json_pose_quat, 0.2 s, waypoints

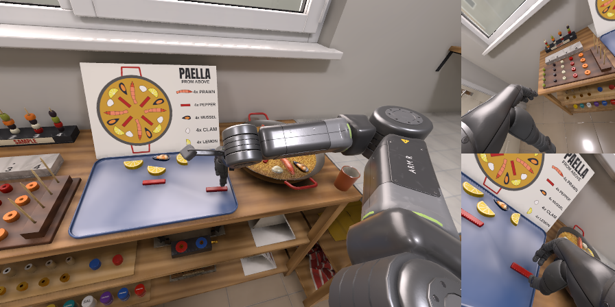R 435 -309 60, -1 0 -100, 87 -50 -1, 27, tips 15 26 124, 24 68 126, 7 68 125, -10 40 66, -22 39 59. L 444 400 240, 0 0 -100, -100 0 0, 96, tips 15 12 123, 21 -106 124, 4 -106 125, -13 -107 122, -28 -104 102. Base. Head -39 34. Camera 139 -55 483, 56 -52 -65, -62 -78 10
{"right": {"position": [0.435, -0.309, 0.060], "rotation": [0.001, -0.866, -0.500, 0.005], "gripper": 0.027, "thumb": [0.015, 0.026, 0.124], "index": [0.024, 0.068, 0.126], "middle": [0.007, 0.068, 0.125], "ring": [-0.010, 0.040, 0.066], "little": [-0.022, 0.039, 0.059]}, "left": {"position": [0.444, 0.400, 0.240], "rotation": [0.002, 0.707, -0.707, -0.001], "gripper": 0.096, "thumb": [0.015, 0.012, 0.123], "index": [0.021, -0.106, 0.124], "middle": [0.004, -0.106, 0.125], "ring": [-0.013, -0.107, 0.122], "little": [-0.028, -0.104, 0.102]}, "base": [0.000, 0.000, 0.000], "head": [-0.678, 0.586]}

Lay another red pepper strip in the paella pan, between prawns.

{"right": {"position": [0.438, -0.298, 0.055], "rotation": [0.003, -0.864, -0.503, 0.003], "thumb": [0.015, 0.025, 0.124], "little": [-0.021, 0.039, 0.060]}, "left": {"position": [0.443, 0.400, 0.241], "rotation": [0.001, 0.707, -0.707, 0.000]}, "base": [0.000, 0.001, 0.001], "head": [-0.675, 0.586]}
